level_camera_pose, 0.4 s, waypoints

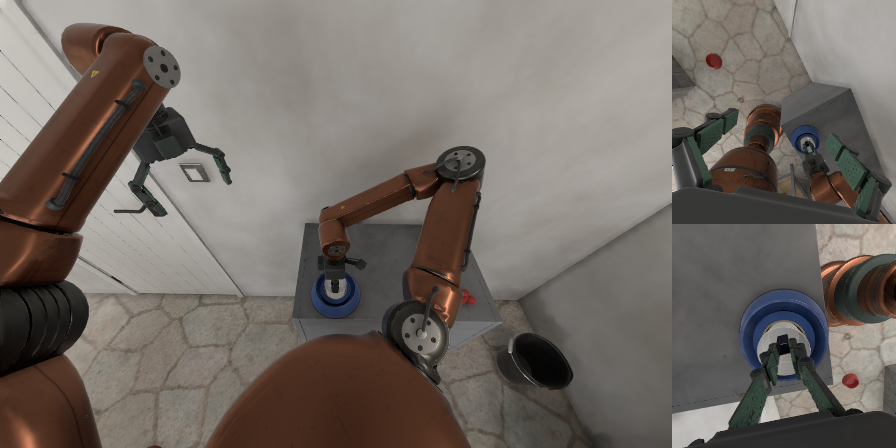R -3 744 354, 1 100 0, 3 0 -100, 19. L -323 357 389, 0 100 0, 72 0 70, 138. Camera 826, 0 76 65, 100 0 0
R499686339501600500503500400019 L419589347500600500572500570138

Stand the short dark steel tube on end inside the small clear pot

R499689339500600500503500400000
